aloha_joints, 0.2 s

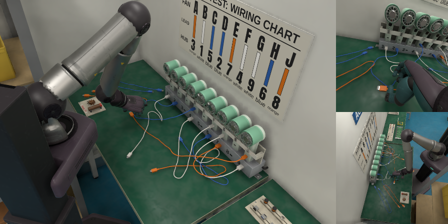R joints 35 64 27 124 31 -57 9, 476 -97 44, 34 17 -92, 46 -89 0, 16, tips 17 25 106, 17 69 108, 6 44 74, -10 40 66, -21 39 59. Torso joints 780. Base. Camera -459 -472 901, 73 17 -66, 24 -97 1
[0.615, 1.121, 0.468, 2.169, 0.548, -1.002, 0.149, 0.17, 0.017, 0.025, 0.106, 0.017, 0.069, 0.108, 0.006, 0.044, 0.074, -0.010, 0.040, 0.066, -0.021, 0.039, 0.059, 0.780, 0.000, 0.000, 0.000]

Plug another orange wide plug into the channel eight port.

[0.637, 1.128, 0.409, 2.216, 0.330, -0.946, 0.095, 0.17, 0.017, 0.025, 0.106, 0.017, 0.069, 0.108, 0.006, 0.044, 0.074, -0.010, 0.040, 0.065, -0.021, 0.039, 0.059, 0.780, 0.000, 0.000, 0.000]
